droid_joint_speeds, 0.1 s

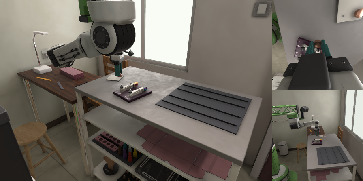R joints -96 70 82 104 -72 -101 -118, 654 298 949, 0 1 -100, 92 40 0, 27. Torso joints 438. Base. Camera -81 -412 1321, 71 56 -44, 61 -79 -1

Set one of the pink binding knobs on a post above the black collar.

[-0.25, -0.21, 0.07, 0.75, 0.04, -0.28, -2.05, 0.78, -0.010, 0.000, 0.000, 0.00]
